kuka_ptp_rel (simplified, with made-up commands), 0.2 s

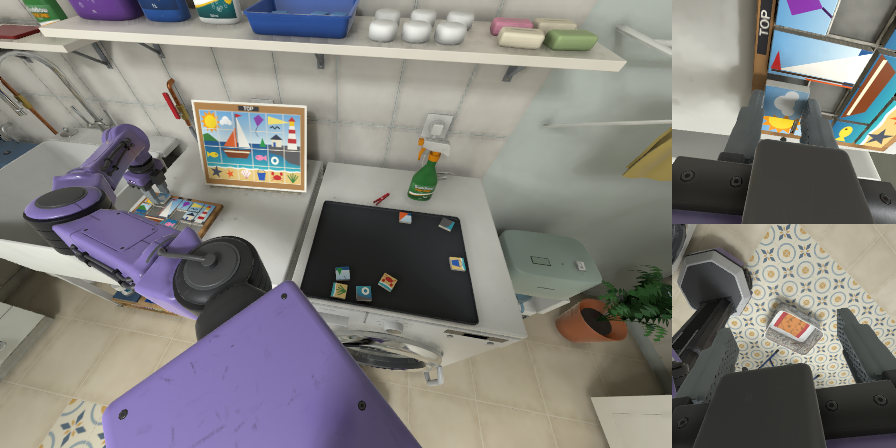R joints 151 -6 -92 82 77 -130 -37, 258 -561 464, 0 0 -100, 0 -100 0, 94. L joints 89 124 78 56 -67 -88 -92, 1 854 50, -12 16 -98, -79 -61 0, 36. Torso joints 750. Base. Head 50 52. Camera 98 58 608, 39 47 -79, 77 -64 0

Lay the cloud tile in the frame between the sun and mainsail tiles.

R: PTP_REL {A1 0.02, A2 -0.10, A3 -0.01, A4 0.07, A5 0.00, A6 -0.02, A7 0.02}
L: PTP_REL {A1 0.11, A2 -0.15, A3 -0.24, A4 -0.35, A5 0.07, A6 0.16, A7 -0.26}
L: GRIP(0.0)
